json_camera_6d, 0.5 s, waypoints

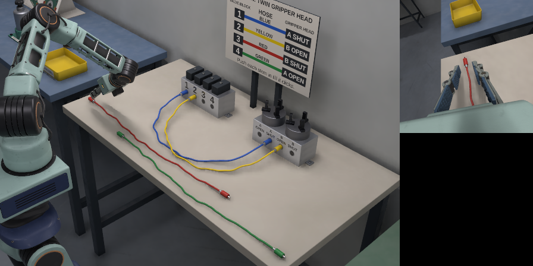R -393 -158 2131, -50 21 84, 75 -38 54, 36. Base. Camera 1156, 0 -82 -57
{"arm": {"position": [-0.393, -0.158, 2.131], "rotation": [-0.431, -0.902, -0.034, 0.751, -0.379, 0.541], "gripper": 0.036}, "base": [0.000, 0.000, 0.000]}

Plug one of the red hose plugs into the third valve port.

{"arm": {"position": [-0.405, -0.151, 2.149], "rotation": [-0.432, -0.901, -0.038, 0.748, -0.381, 0.544], "gripper": 0.036}, "base": [0.000, 0.000, 0.000]}
